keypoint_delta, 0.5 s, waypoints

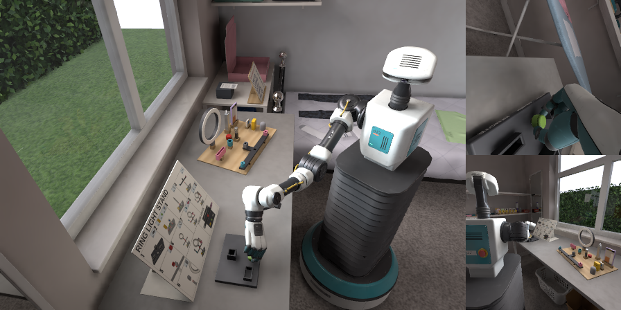R 26 961 606, -34 93 -14, 34 -2 -94, 8, tips 15 31 124, 15 63 125, 6 45 63, -11 43 56, -22 42 51. Base. Camera 1002, -3 63 78, 100 4 0

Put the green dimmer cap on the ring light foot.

R505505500492496492487497507t502518494i503484495m500500501r500500500l501499501 B500500500
